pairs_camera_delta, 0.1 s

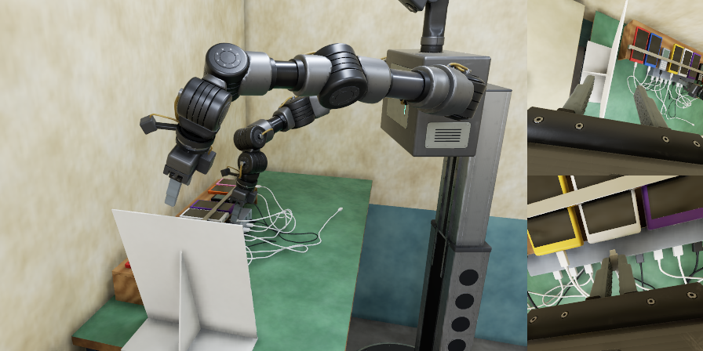R -96 140 1481, -29 87 39, 28 -31 91, 11. L -169 27 869, -33 71 63, 27 -56 78, 60. Base. Camera 732, 0 -94 -33

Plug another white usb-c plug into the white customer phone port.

R: position x=-1 y=+0 z=+1 grip=-11 | L: position x=+0 y=+0 z=+0 | base forward=+0 left=+0 turn_left=+0.0
